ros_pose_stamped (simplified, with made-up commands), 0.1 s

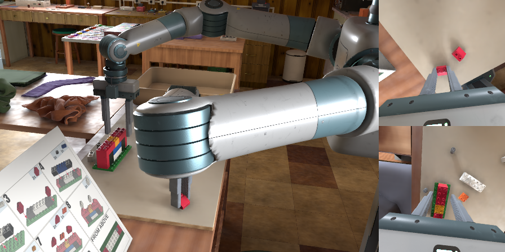R 733 -1 83, 0 -1 -100, -100 -7 0, 58. L 465 214 31, -1 0 -100, -32 -95 0, 30. Base. Camera 254 974 580, 23 -89 -41, -96 -26 3
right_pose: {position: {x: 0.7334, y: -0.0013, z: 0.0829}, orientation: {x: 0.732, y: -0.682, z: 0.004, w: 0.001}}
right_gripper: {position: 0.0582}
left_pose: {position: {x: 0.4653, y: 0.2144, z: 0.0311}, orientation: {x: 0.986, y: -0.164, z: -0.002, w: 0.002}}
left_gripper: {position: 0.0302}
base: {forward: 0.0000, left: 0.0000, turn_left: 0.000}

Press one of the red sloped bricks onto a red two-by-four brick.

right_pose: {position: {x: 0.7131, y: -0.0002, z: 0.1078}, orientation: {x: 0.802, y: -0.598, z: 0.004, w: 0.001}}
left_pose: {position: {x: 0.4839, y: 0.2072, z: 0.0660}, orientation: {x: 0.979, y: -0.203, z: -0.003, w: 0.003}}
left_gripper: {position: 0.0204}
base: {forward: 0.0001, left: 0.0000, turn_left: 0.000}
